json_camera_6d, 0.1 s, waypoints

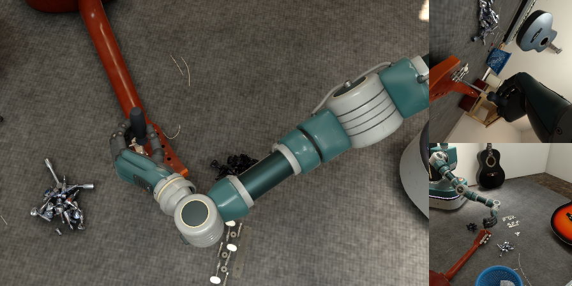R -138 -17 950, -5 -79 61, -100 3 -4, 19, tips 4 29 123, 21 61 125, 4 63 126, -12 64 123, -27 63 109. Camera 1004, 8 -46 -88
{"arm": {"position": [-0.138, -0.017, 0.950], "rotation": [-0.013, 0.614, 0.789, -0.999, 0.031, -0.041], "gripper": 0.019, "thumb": [0.004, 0.029, 0.123], "index": [0.021, 0.061, 0.125], "middle": [0.004, 0.063, 0.126], "ring": [-0.012, 0.064, 0.123], "little": [-0.027, 0.063, 0.109]}}

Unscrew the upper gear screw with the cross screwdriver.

{"arm": {"position": [-0.139, -0.017, 0.948], "rotation": [-0.009, 0.614, 0.789, -0.998, 0.040, -0.042], "gripper": 0.004, "thumb": [0.010, 0.051, 0.117], "index": [0.021, 0.051, 0.121], "middle": [0.004, 0.055, 0.123], "ring": [-0.012, 0.059, 0.122], "little": [-0.027, 0.063, 0.109]}}
